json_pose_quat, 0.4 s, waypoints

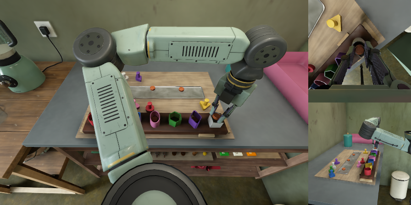R 513 -227 907, 0 0 -100, -71 -70 0, 25. Base. Head 0 50. Camera 233 0 1297, 65 0 -76, 0 -100 0
{"arm": {"position": [0.513, -0.227, 0.907], "rotation": [0.002, -0.922, 0.386, 0.000], "gripper": 0.025}, "base": [0.000, 0.000, 0.000], "head": [0.002, 0.869]}

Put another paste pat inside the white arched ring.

{"arm": {"position": [0.513, -0.227, 0.906], "rotation": [-0.001, -0.923, 0.386, 0.002], "gripper": 0.028}}
